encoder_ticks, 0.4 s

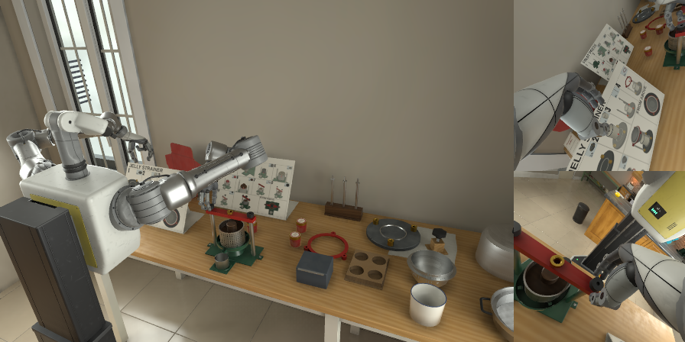R joints 90 45 -99 82 -50 92 44, 520 -127 224, 0 2 -100, -100 -3 0, 37, tips 14 24 134, 25 77 136, 7 77 135, -11 44 71. L joints 61 85 -51 121 90 -56 14, 606 311 342, 0 0 -100, -78 63 0, 42, tips 14 -22 134, 25 -80 135, 7 -80 135, -11 -43 71. Torso joints 780. Base. Camera -559 -941 995, 80 43 -43, 45 -89 -6
3067,2559,921,2984,1474,3092,2551,37,14,24,134,25,77,136,7,77,135,-11,44,71,2741,3018,1472,3427,3067,1408,2211,42,14,-22,134,25,-80,135,7,-80,135,-11,-43,71,780,0,0,2048

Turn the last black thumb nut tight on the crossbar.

3140,2476,899,3043,1242,3212,2150,37,14,24,134,25,77,135,7,78,135,-11,44,71,2741,3018,1472,3427,3067,1408,2212,42,13,-21,134,25,-80,135,7,-80,135,-11,-44,71,780,0,0,2048
